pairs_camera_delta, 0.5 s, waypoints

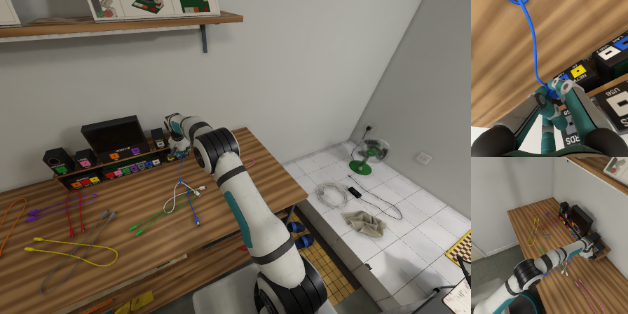R -296 -22 1007, -13 51 85, -40 -81 42, 25, tips 0 28 100, 10 -5 148, 14 11 151, -13 10 151, -11 -5 148. Base. Camera 783, 0 -73 -68

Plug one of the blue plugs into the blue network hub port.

position x=-17 y=+41 z=+46 rotation rx=-0.3 ry=+0.3 rz=+0.3 grip=-15 thumb thumb_x=+0 thumb_y=+0 thumb_z=+0 index index_x=-3 index_y=+2 index_z=-1 middle middle_x=-13 middle_y=-4 middle_z=-5 ring ring_x=+13 ring_y=-4 ring_z=-5 little little_x=+3 little_y=+2 little_z=-2
